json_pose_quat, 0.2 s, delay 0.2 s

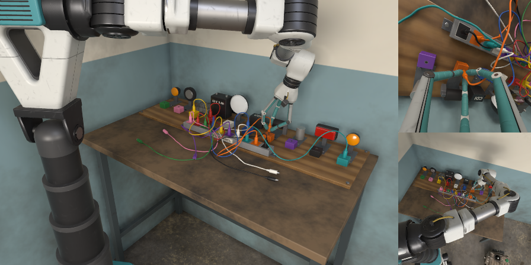R 460 -601 70, 20 26 -95, 59 74 32, 6, tips 0 -10 198, 8 5 198, -8 5 198. Base. Camera -655 -488 608, 88 13 -46, 14 -99 -1
{"arm": {"position": [0.460, -0.601, 0.070], "rotation": [0.051, 0.324, 0.932, 0.156], "gripper": 0.006, "thumb": [0.000, -0.010, 0.198], "index": [0.008, 0.005, 0.198], "middle": [-0.008, 0.005, 0.198]}, "base": [0.000, 0.000, 0.000]}

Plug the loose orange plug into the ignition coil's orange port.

{"arm": {"position": [0.461, -0.601, 0.063], "rotation": [0.051, 0.324, 0.932, 0.155], "gripper": 0.026, "thumb": [0.000, 0.012, 0.189], "index": [-0.020, -0.012, 0.183], "middle": [0.021, -0.011, 0.183]}}
